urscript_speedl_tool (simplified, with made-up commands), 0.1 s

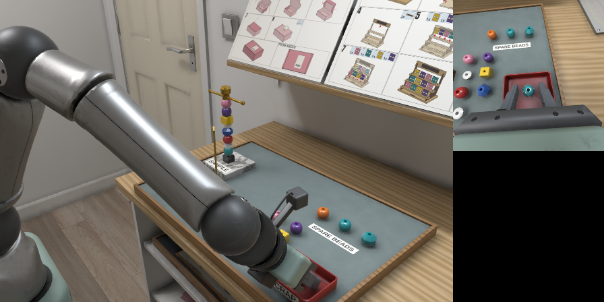R 106 484 504, 51 77 39, 62 0 -79, 42. Camera 525, -2 44 90, 100 4 0

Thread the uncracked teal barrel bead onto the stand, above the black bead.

speedl(in_tool([0.014, 0.000, -0.028, 0.00, 0.00, 0.00]), a=5)
rq_move(158)
